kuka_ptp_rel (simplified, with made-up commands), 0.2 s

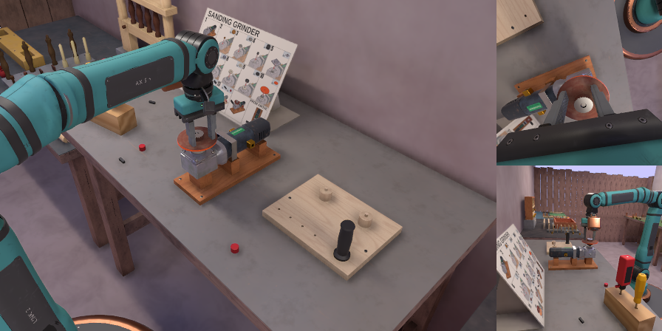R joints -46 -9 107 0 81 -67, 409 363 176, 0 0 -100, -92 -39 0, 44. Base. Camera 341 -538 810, 16 76 -63, 98 -20 0

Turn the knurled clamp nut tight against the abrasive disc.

PTP_REL {A1 -1.01, A2 0.40, A3 -0.39, A4 0.00, A5 -0.01, A6 1.01}
